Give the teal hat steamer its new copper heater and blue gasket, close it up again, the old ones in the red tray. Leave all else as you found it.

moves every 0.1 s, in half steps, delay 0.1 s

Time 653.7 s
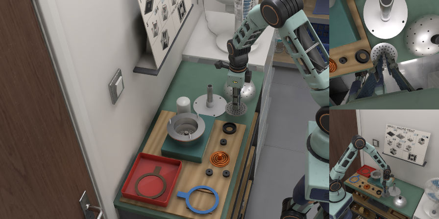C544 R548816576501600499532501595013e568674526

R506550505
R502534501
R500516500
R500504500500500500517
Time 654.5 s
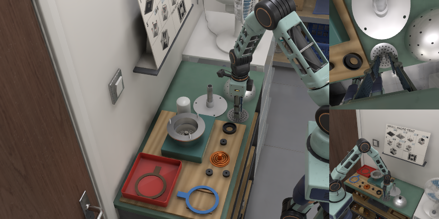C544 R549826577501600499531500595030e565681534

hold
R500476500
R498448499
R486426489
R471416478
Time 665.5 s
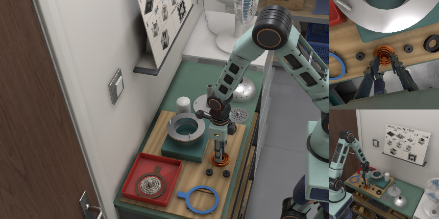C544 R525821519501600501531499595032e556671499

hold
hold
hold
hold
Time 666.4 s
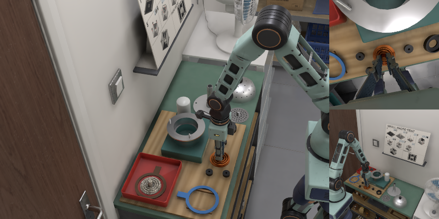C544 R525821519501600501531499595015e556671499

R495418504
R490402507
R479396514
R470400520
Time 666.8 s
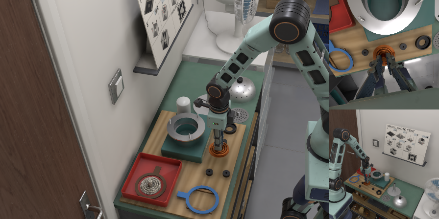C544 R524805520501600501531499595015e568663494

R454412530
R441426540
R425454551e463518509
R418482558e437532517
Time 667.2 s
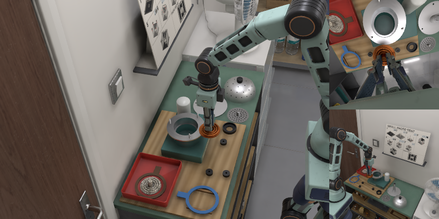C544 R515785526501600501531499595015e575660493

R421512553e429540524
R435530546e438542525
R459534527500500503500e457532517
R479528514
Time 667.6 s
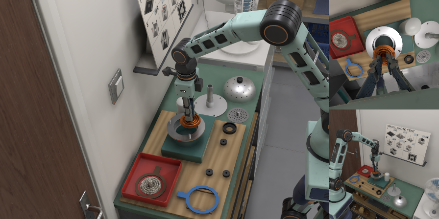C544 R498786538502600500531499595015e560668498

R494516505
R499506502
hold
hold
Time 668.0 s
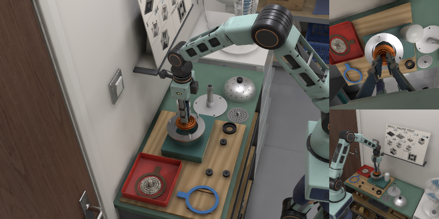C544 R496790539501600500532500595015e557671499

R500510500
R500524500
R500536500
R501542498
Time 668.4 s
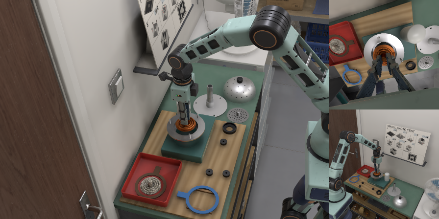C544 R495794540501600500531499595015e555672500

R501550498
R500556500
R500550500
R500542500
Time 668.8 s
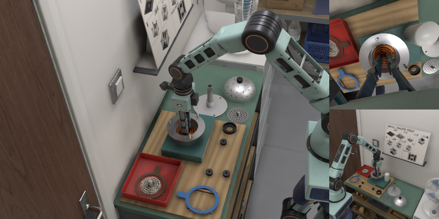C544 R496805539501600500532500595015e551676502

R500530500
R500520500
hold
hold
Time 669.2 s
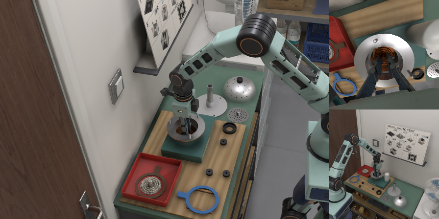C544 R495811539501600500531500595015e547680503

hold
R500500500500500500517
hold
hold
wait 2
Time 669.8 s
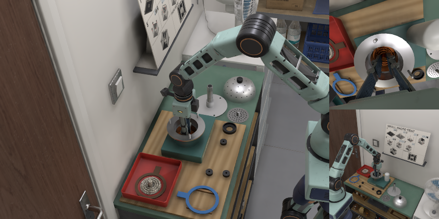C544 R496811539501600500531500595022e547680503

hold
R500488500
R500464500
R502436501
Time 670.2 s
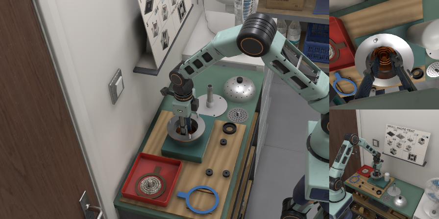C544 R496809539501600500531500595032e548679503

R503414502
R515410509
R536424525
R558452542
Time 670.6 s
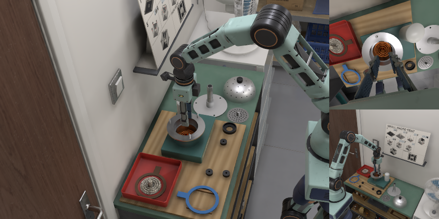C544 R498792541500600500531499595032e556671500

R574480554
R582506558
R580524557
R577536557
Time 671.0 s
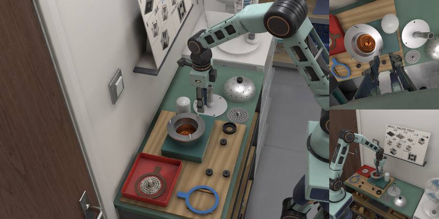C544 R514789552500600500531500595032e565666504

R577542557
R576548556
R571552552
R571556549
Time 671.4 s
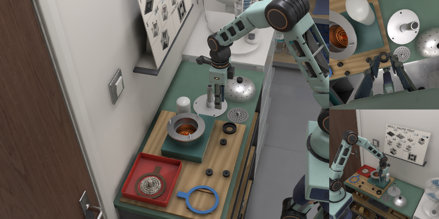C544 R529797563500600500531500595032e568667512

R569560548
R563562543
R550560536
R535550527
